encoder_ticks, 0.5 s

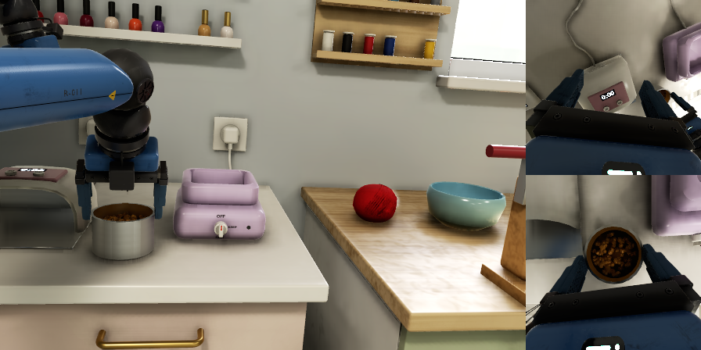R joints -14 6 88 19 -72 140, 513 -20 73, 28 37 -89, 79 -62 -1, 94. L joints 6 15 102 9 -103 -168, 552 246 198, 26 -15 -95, 22 -95 21, 94. Torso joints 776. Camera 91 -588 295, 79 57 -22, 60 -80 7
1885,2112,3044,2259,1231,3644,94,2116,2214,3214,2154,876,133,94,776

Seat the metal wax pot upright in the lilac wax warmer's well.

1877,2124,2996,2259,1269,3641,94,2116,2214,3215,2154,876,133,94,776
